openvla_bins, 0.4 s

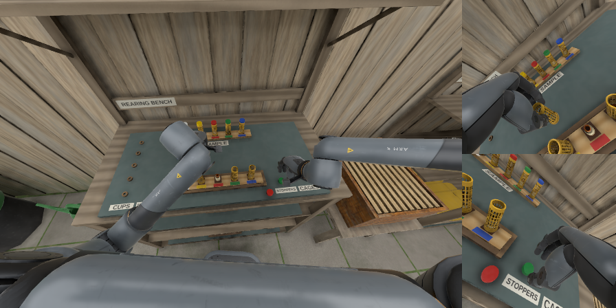R 214 87 616, 0 60 80, -10 -79 60, 38, tips 17 19 124, 26 74 125, 6 74 125, -13 40 66. L -107 -2 585, 0 60 80, 2 80 -60, 19, tips 17 -28 123, 25 -63 125, 6 -64 124, -13 -42 57. Base. Head 3 53. Camera 621, 0 -60 -80

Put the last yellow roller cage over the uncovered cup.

128 128 128 128 128 128 102 128 128 128 128 128 128 128 128 128 128 128 128 164 152 110 128 128 128 10 128 128 128 128 128 128 128 128 128 128 128 128 128 128 128 128 128
